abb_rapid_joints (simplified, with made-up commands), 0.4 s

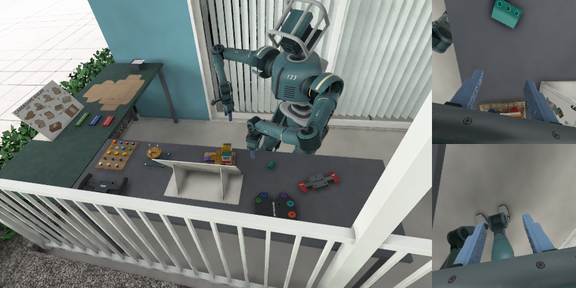R joints 99 66 -118 131 -101 73 75, 327 -251 117, 0 0 -100, -15 -99 0, 56. L joints 89 31 -106 113 82 -74 25, 378 86 107, 0 -1 -100, 86 52 -1, 62. Torso joints 411. Base. Camera 941 819 1129, -29 -64 -71, -84 53 -13
T_ROB_R: MoveAbsJ [98.5,65.8,-117.7,131.1,-100.9,72.7,74.9], v10, fine, tool0;
T_ROB_R: g_MoveTo 55.6;
T_ROB_L: MoveAbsJ [88.9,31.3,-106.2,113.5,82.3,-74.5,24.5], v10, fine, tool0;
T_ROB_L: g_MoveTo 62.3;
Set_torso [410.7];
Set_base [0.0,0.0,0.0];

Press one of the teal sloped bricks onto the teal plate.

T_ROB_L: MoveAbsJ [86.8,43.5,-114.8,126.9,71.3,-69.6,18.1], v300, fine, tool0;
Set_base [0.1,-0.2,0.0];
